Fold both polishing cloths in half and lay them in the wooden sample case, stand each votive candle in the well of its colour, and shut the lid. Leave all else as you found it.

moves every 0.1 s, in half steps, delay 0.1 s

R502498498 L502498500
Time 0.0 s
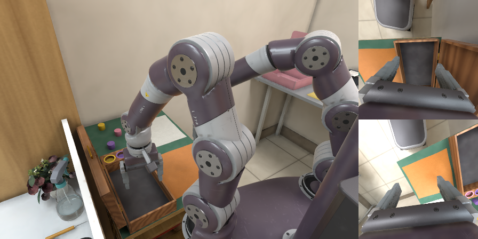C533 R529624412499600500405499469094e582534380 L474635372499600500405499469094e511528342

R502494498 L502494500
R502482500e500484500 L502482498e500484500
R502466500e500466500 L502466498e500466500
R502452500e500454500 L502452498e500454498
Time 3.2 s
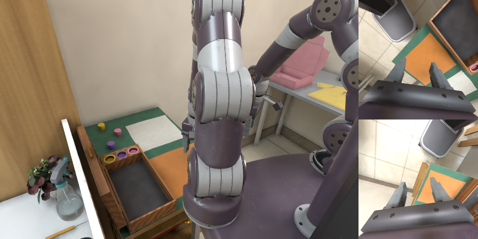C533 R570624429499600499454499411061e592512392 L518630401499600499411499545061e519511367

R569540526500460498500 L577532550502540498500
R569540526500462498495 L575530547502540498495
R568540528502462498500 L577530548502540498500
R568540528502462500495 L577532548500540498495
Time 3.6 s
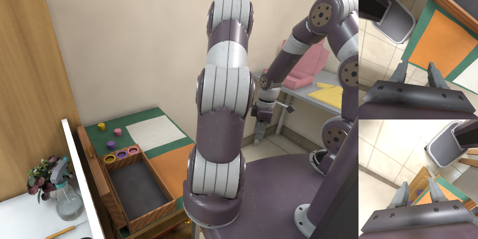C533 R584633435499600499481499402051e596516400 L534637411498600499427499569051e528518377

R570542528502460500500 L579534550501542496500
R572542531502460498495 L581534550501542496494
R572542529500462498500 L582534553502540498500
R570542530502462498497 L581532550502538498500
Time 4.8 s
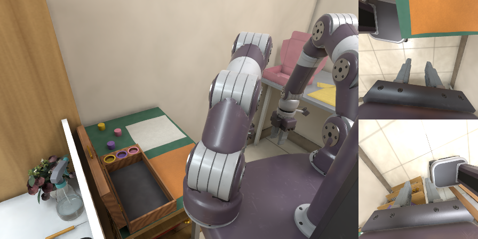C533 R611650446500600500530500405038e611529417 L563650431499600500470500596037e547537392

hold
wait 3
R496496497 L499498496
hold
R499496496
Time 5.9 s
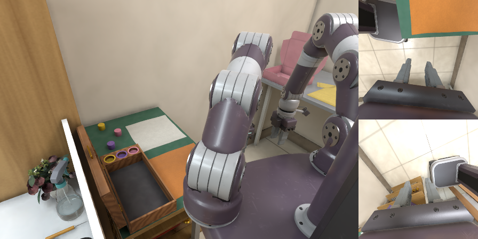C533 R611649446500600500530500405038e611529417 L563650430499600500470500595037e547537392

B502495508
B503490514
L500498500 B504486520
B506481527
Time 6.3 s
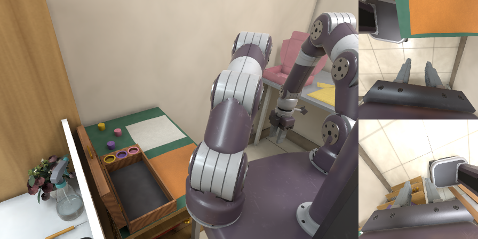C533 R610649448500600500533500405038e611529419 L563650432500600500468500595037e548537393

B508477533
B509474539
B511470545
B512466550
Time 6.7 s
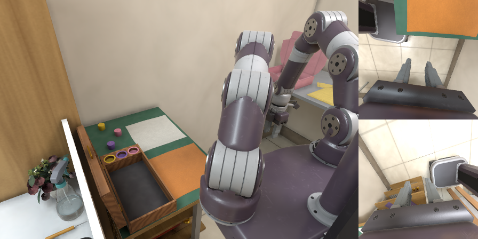C533 R606649458500600500542500409038e610529428 L561650437500600500458500591037e550537396

B514463555
B515460560
B517456565
B517453569
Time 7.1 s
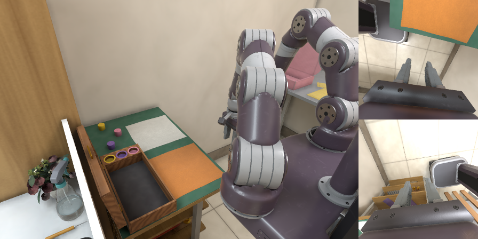C533 R598649474500600500557500418038e607529444 L557649445500600500444500583037e553537403

B518452572
B520449576
B521447580
B522445583
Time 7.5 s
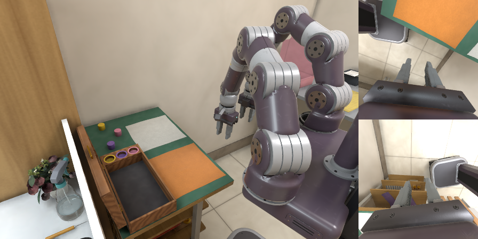C533 R585649491500600500573500432038e600529463 L550649455500600500427500569037e555537412

B522444584
R498498498 B523443585
B523442588
B524441588
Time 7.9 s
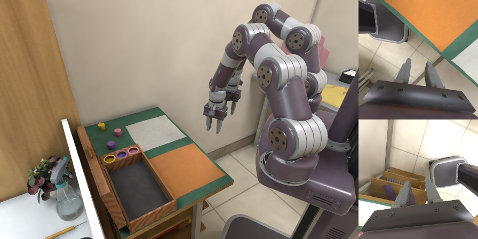C533 R567649506500600500586500449038e586529484 L541649462500600500414500551037e555537423

B524441589
B524441589
B523441589
B523442586
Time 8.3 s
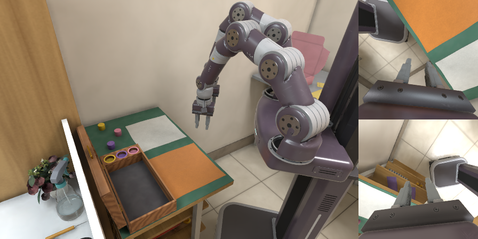C533 R542649517500600500596500473038e566529501 L529649469500600499404500527037e552537434

B523443585
B522445584
B521446582
B521447579
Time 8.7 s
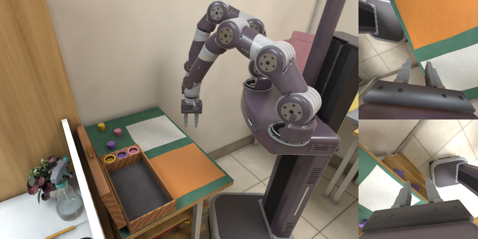C533 R513649522500600500600500500038e544529512 L514650472500600499400500500037e546537444

B520449576
B518452572
B517456566
B516458563
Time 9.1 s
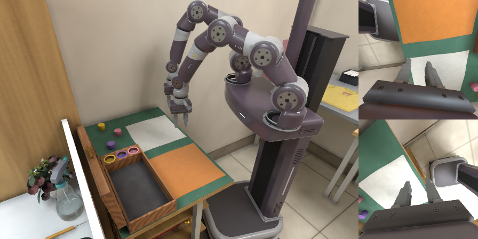C533 R493650521500600500598500520038e522529517 L503650472500600499402500481037e540537451

B514461558
B513463554
B512467548
B510472542
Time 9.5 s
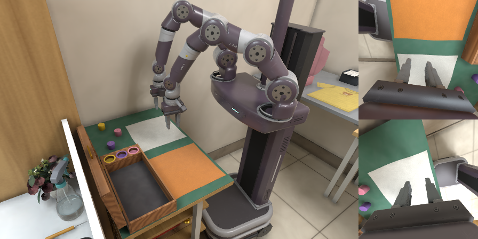C533 R476649516500600500593500536038e505529517 L494650469500600500407500464037e534537456

B509476537
B507479531
B506483525
B504488518
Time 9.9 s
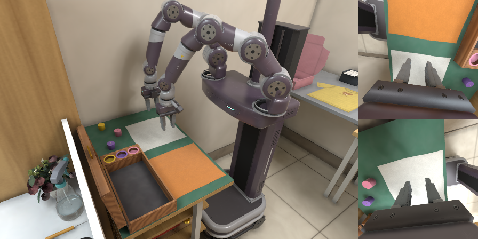C533 R464649511500600500588500547038e494529516 L488650467500600500412500453037e529537458

B503492512
hold
hold
hold
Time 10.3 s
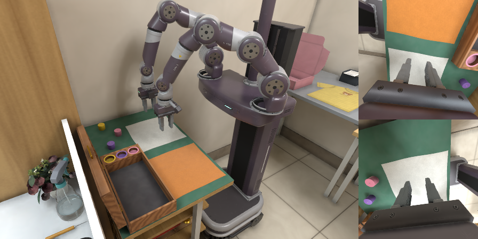C533 R461649509500600500587500550038e490529515 L486650466500600500413500450037e527537459

R495516505 L497516506
R488538510 L490538512
R477562516 L481564517
R472574520 L476576520
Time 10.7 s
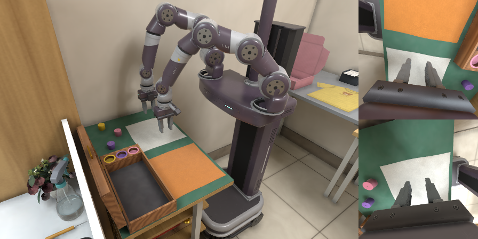C533 R460655511500600500587500550038e487532515 L485655468501600499413500450037e526540460

R479566519 L481566519502498502500
R485550514 L487548514
R495530507 L495530507
R500516502 L500518502
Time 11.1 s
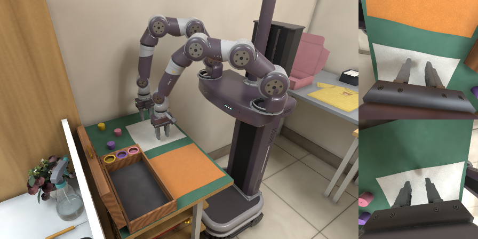C533 R455668514501600500587499550038e478544517 L481668471501600500414500450037e520553463

R500506498500498502500 L502508500
R502504498 L502504498
hold
R502498500
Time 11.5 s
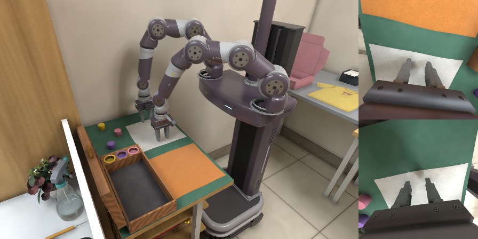C533 R455670514500600500586500551038e477547517 L481670471500600500414500450037e519555463

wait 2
R504506503500502500500 L504506501500502500500
R505514505500504500500 L504514503500506500500
R506516503 L504516503
R504514501 L502516500
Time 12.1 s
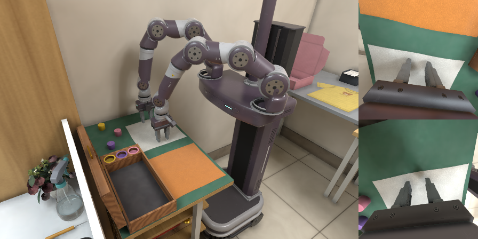C533 R455671515500600500587500550038e477548518 L481671472500600500413500451037e519557463

R504510499 L502510498
R502506500500500502491 L502506498500500500491
hold
R502502498500500500490 L504502501500498500490
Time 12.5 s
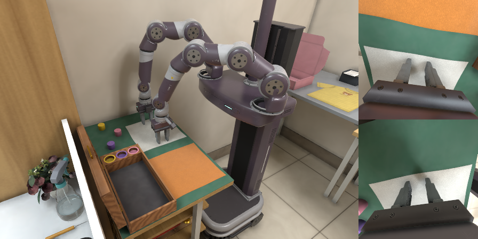C533 R455674515500600500587500549030e476550518 L481674472500600500412500452029e518559463

hold
R502502500500498500490 L502504500500498500490
hold
R504502501500498500494 L502504498500498500495
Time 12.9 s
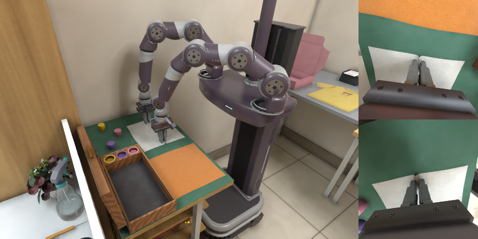C533 R455674515499600500587501549011e476550518 L481674472500600500413500451009e518559463

R502502500500498498494
R502504498
R502504498500498500500
hold
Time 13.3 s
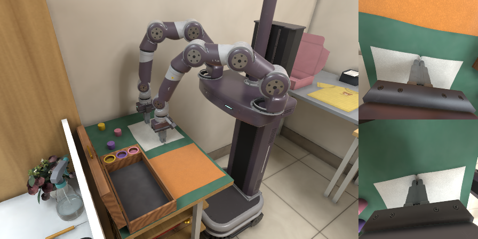C533 R455674515500600500587500550002e476550518 L481674472500600500413500451003e518559463

hold
R502482500 L502484498
R502458500 L502460498
R502428500 L502428498
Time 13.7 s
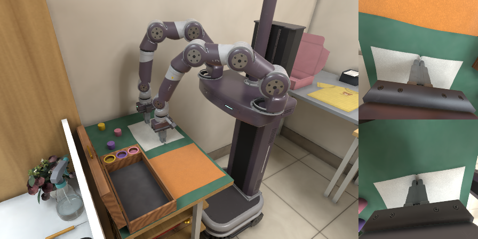C533 R455673515500600500586500551002e476549518 L481673472500600500413500451003e518558463

R504408501 L504406499
R504392501 L504392499
R502386500 L502388498
R500384500 L502384498
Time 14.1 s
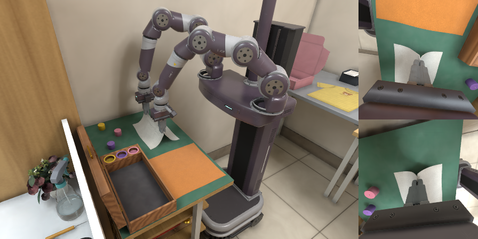C533 R455656515499600499586501551002e484535519 L481656472500600500413500451003e524544462

R499386494 L501384492
R499392471500500500500 L501394470500500500500
R499406445500500502500 L500408443498498502500
R496440416499500504500 L499442413497498504500
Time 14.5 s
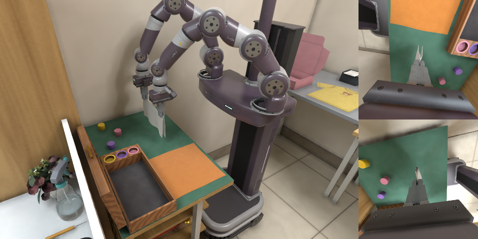C533 R455632513499600499586501551002e497519520 L481632469499600500413499451003e532529458

R494470395497500506500 L496470394495500505500
R493490385495500507500 L496492384495500507500
R493498385495500507500 L496498384495498507500
R496500384495500507500 L498500384493498507500
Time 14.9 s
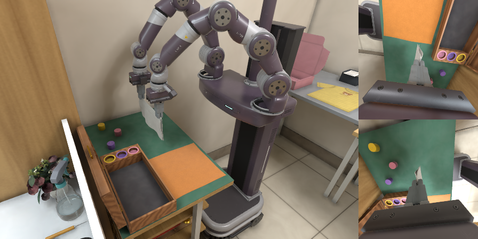C533 R454624493495600498586506551002e502517511 L480624449495600498414495450003e536523448

R496500382495500507500 L498500382493500507500
R496500382494498509500 L498500382493500507500
R494500381494498509500 L496500382495498507500
R494500383495500507500 L496502384495498507500
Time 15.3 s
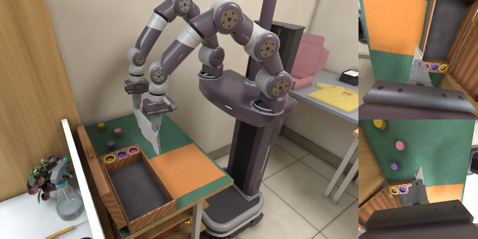C533 R452625469490599495585511551002e501521500 L479625425490599495414489450003e537523437

R494500383495500507500 L496500384492500509500
R494500383494500509500 L494500383492500509500
R496502384494500509500 L496500384493498507500
R494502383494500509500 L494500383493498507500
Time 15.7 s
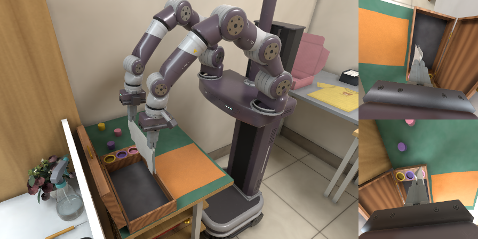C533 R451625444485599492585517550002e501527487 L477625400485599492415483450003e537526425

R487506386494500509500 L489504385492498509500
R473518396492500511500 L473516396492500513500
R455530409489498514500 L454528411489500514500
R437544430489498516500 L437540430487498516500
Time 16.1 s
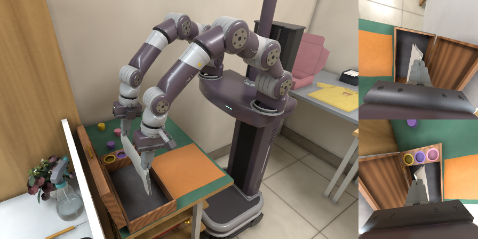C533 R448626421479597488583524550002e499539475 L474627377479597489417476450003e536533414

R428550447489500518500 L430548447487498516500
R435544463491500517500 L437542463489500514500
R451532475492500513500 L451530475492500513500
R474518487 L474516487
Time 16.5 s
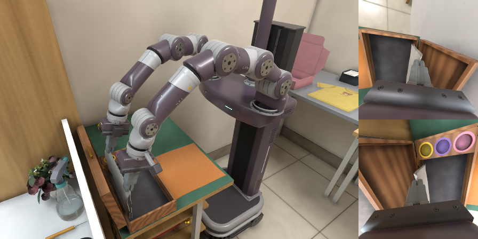C533 R436635409471594483581534548002e494556468 L463635365471594483419466452003e530547407

hold
hold
hold
hold
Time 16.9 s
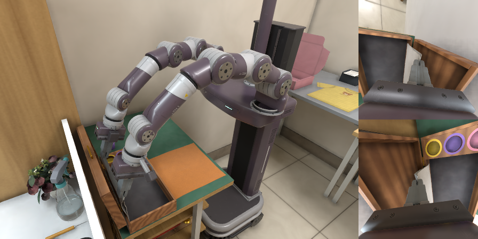C533 R431638406467592480579539547002e493561468 L458638362467592481421461453003e528551406

R503516507502500498500 L503514507500500498500
R508534510505500495500 L508532510503500494500
R523548518506500491500 L521546518506500491500
R536552526508500487500 L534552524506498487500
